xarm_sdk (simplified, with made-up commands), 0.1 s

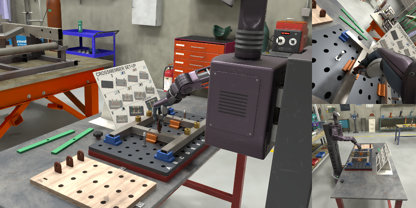R 465 -293 106, 1 -2 -100, 100 -1 1, 1, tips 13 32 105, 20 45 106, 5 46 105, -9 36 47, -18 35 42. Base. Camera -189 789 588, 50 -81 -31, -84 -54 3
arm.set_servo_cartesian([465.0, -292.9, 106.2, 179.2, 1.1, 89.3])
arm.set_gripper_position(11)
arm.move_thumb(12.7, 32.0, 104.7)
arm.move_index(20.2, 45.5, 105.5)
arm.move_middle(5.0, 45.8, 105.2)
arm.move_ring(-8.7, 35.9, 46.7)
arm.move_little(-18.1, 34.9, 42.4)
base.move(0.0, 0.0, 0.0)

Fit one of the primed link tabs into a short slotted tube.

arm.set_servo_cartesian([464.3, -292.8, 104.7, 179.7, 1.1, 89.4])
arm.set_gripper_position(0)
arm.move_thumb(14.5, 46.7, 99.3)
arm.move_index(18.2, 37.4, 102.1)
arm.move_middle(4.6, 39.0, 101.6)
arm.move_ring(-8.8, 36.1, 46.4)
arm.move_little(-17.6, 34.4, 42.8)
